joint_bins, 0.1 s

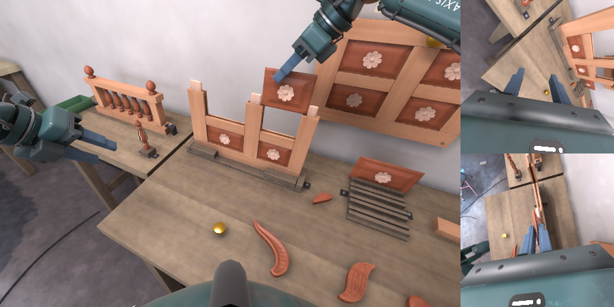R joints 105 36 -86 76 -66 75 -23, 578 -115 324, 22 52 -82, 90 -43 -3, 8. L joints 25 64 -6 119 -95 82 49, 448 287 203, 43 -44 -79, 12 -84 53, 51. Torso joints 346. Base. Head 0 42. Camera 113 0 501, 74 0 -67, 0 -100 0

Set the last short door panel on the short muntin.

127 128 128 129 128 127 128 0 128 128 128 128 128 128 128 118 128 128 128 128 128 128
